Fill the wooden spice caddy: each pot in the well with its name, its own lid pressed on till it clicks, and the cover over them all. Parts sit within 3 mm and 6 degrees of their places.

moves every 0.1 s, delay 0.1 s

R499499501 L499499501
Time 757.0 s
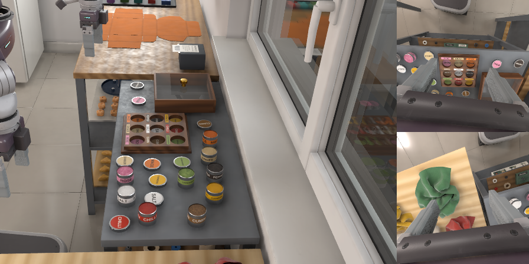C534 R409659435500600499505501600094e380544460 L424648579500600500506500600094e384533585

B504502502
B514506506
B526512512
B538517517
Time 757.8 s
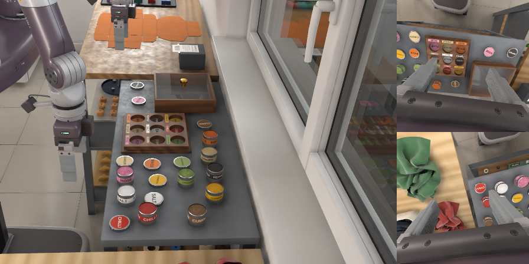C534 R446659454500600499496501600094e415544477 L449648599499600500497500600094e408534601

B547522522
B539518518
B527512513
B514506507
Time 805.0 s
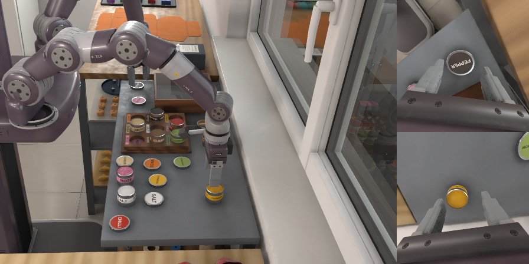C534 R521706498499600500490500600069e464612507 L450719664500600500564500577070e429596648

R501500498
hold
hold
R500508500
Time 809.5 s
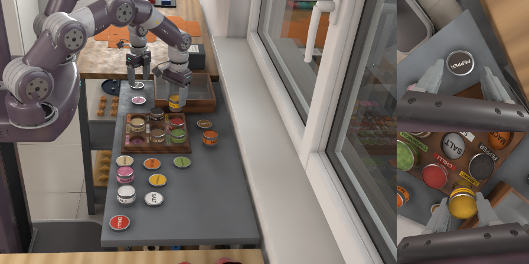C534 R491700598500600500423500564048e446606561 L450719664500600500564500577070e429596648

R500521499
R500522499
R500518499
R499514498
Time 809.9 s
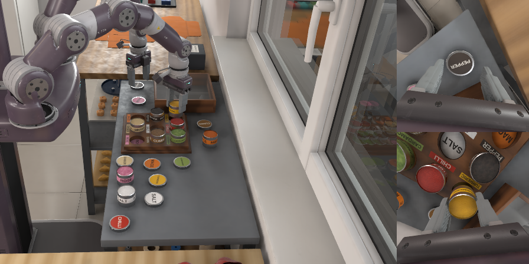C534 R491708598499600500423500564048e448612562 L450719664500600500564500577070e429596648

R499510498
R499509499
R499507499
R499503499
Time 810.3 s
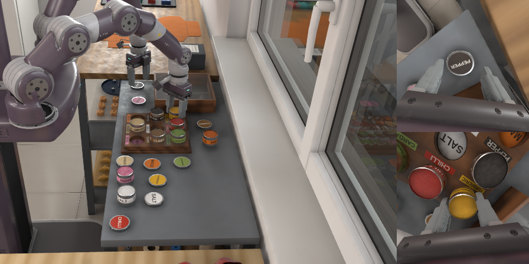C534 R491713598500600500423500564048e449615563 L450719664500600500564500577070e429596648

hold
hold
R499501499500500500520
hold
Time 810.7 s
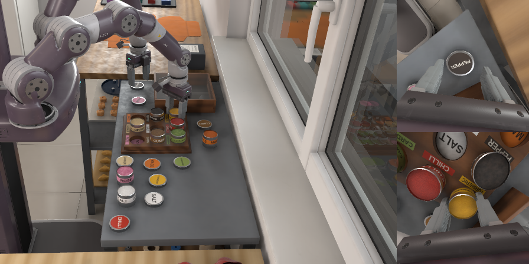C534 R491714598500600500423500564051e448615563 L450719664500600500564500577070e429596648

hold
hold
R499494499
R499487499
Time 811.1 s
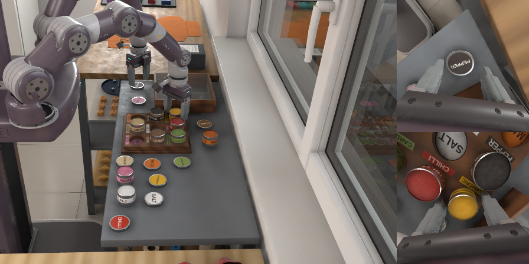C534 R491714598500600500423500564068e448615563 L450719664500600500564500577070e429596648

R501479498
R503472495
R508472489500503500500
R515478482500509499500
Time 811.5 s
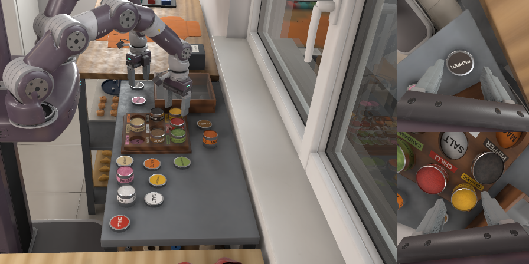C534 R492705596500600500424500564068e447608560 L450719664500600500564500577070e429596648

R520486476501515499500
R522492474501517498500
R523496473500518498500
R524499473500519498500
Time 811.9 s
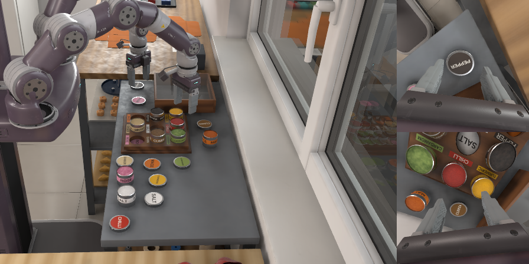C534 R502699587503600501439501580068e451607553 L450719664500600500564500577070e429596648

R524502472501519498500
R523505472501518498500
R522507473501518498500
R522508474501519497500
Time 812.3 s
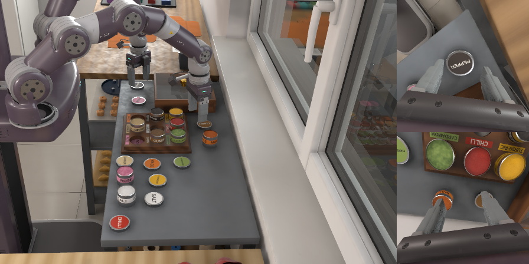C534 R512701575505600501464500593068e456610547 L450719664500600500564500577070e429596648

R518510478500518497500
R513510485500516498500
R508508491500511498500
R503503496500505499500
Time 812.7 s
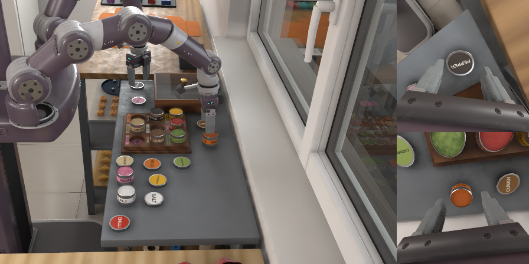C534 R520705567508600501489500599068e460614545 L450719664500600500564500577070e429596648

hold
hold
R499499499
R499504499
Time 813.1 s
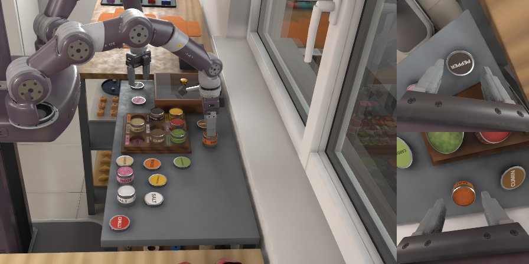C534 R520706567508600500491500600068e460614545 L450719664500600500564500577070e429596648

R501512501
R502517501
R501518500
R500515500
